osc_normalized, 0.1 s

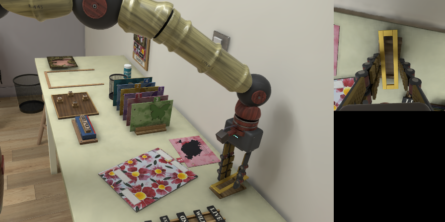R 800 -272 44, 1 0 -100, 24 -97 0, 35. Camera 297 -796 596, 41 79 -46, 91 -40 11

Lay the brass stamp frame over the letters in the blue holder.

[-0.101, 0.053, 0.056, -0.006, 0.001, 0.053, 0.54]
